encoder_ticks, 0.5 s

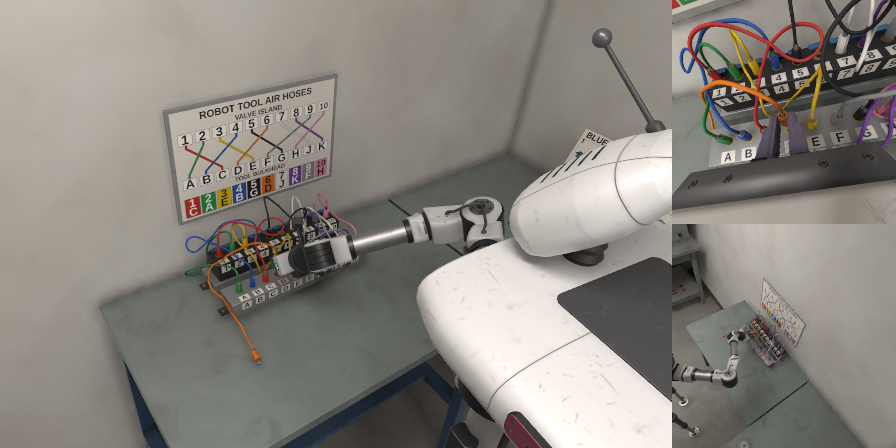R joints 42 98 -105 114 -142 58 86, 848 126 101, 76 12 -63, 14 -99 -1, 12. Torso joints 621. Base. Camera -145 543 1025, 69 -40 -60, -46 -88 6
2525,3166,858,3342,436,2706,3029,12,621,0,0,2048

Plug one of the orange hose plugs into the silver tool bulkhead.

2530,3120,827,3358,319,2726,3071,0,621,0,0,2048
